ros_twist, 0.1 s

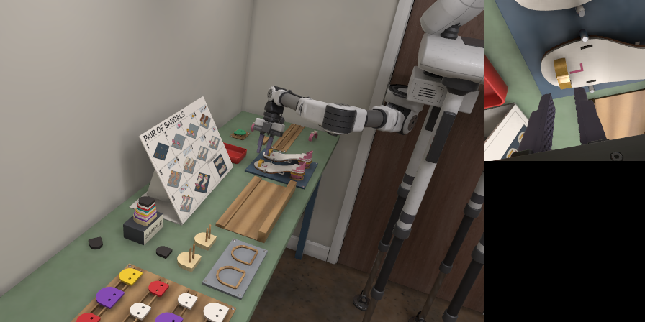R 692 151 76, 1 36 -93, -100 1 -1, 23. Base. Camera 308 1489 761, 29 -83 -47, -92 -38 11

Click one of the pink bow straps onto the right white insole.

twist: {linear: {x: 0.002, y: -0.002, z: 0.005}, angular: {x: 0.00, y: 0.00, z: 0.00}}
gripper: {position: 0.023}
cmd_vel: {linear: {x: 0.000, y: 0.000}, angular: {z: 0.00}}
